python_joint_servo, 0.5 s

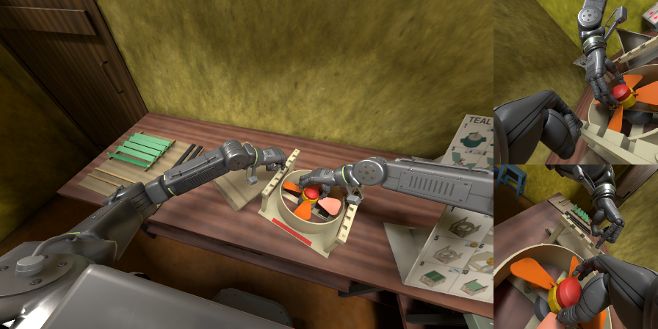R joints 95 47 -121 102 110 -26 -32, 495 -119 904, 1 4 -100, 34 94 4, 58, tips 12 4 105, 20 75 106, 5 75 105, -8 34 55, -18 33 50. L joints 41 33 -53 104 54 -40 -2, 535 -3 946, 25 -36 -90, -52 74 -44, 0, tips 17 -37 68, 14 -43 105, 5 -36 63, -8 -34 55, -19 -33 50. Torso joints 746. Base. Head 14 49. Camera 126 19 1414, 64 16 -75, 24 -97 0
right.servo_j([1.657, 0.813, -2.108, 1.778, 1.924, -0.456, -0.565])
right.gripper.move(0.058)
right.move_thumb(0.012, 0.004, 0.105)
right.move_index(0.020, 0.075, 0.106)
right.move_middle(0.005, 0.075, 0.105)
right.move_ring(-0.008, 0.034, 0.055)
right.move_little(-0.018, 0.033, 0.050)
left.servo_j([0.724, 0.572, -0.930, 1.819, 0.943, -0.700, -0.032])
left.gripper.move(0.000)
left.move_thumb(0.017, -0.037, 0.068)
left.move_index(0.014, -0.043, 0.105)
left.move_middle(0.005, -0.036, 0.063)
left.move_ring(-0.008, -0.034, 0.055)
left.move_little(-0.019, -0.033, 0.050)
torso.move(0.746)
base.move(0.000, 0.000, 0.000)
head.move(0.247, 0.850)

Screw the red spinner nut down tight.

right.servo_j([1.659, 0.805, -2.112, 1.771, 1.922, -0.465, -0.557])
right.gripper.move(0.045)
right.move_thumb(0.012, 0.009, 0.105)
right.move_index(0.020, 0.067, 0.106)
right.move_middle(0.005, 0.066, 0.105)
left.servo_j([0.721, 0.566, -0.940, 1.798, 0.942, -0.699, -0.041])
left.move_index(0.013, -0.039, 0.104)
left.move_little(-0.019, -0.032, 0.051)
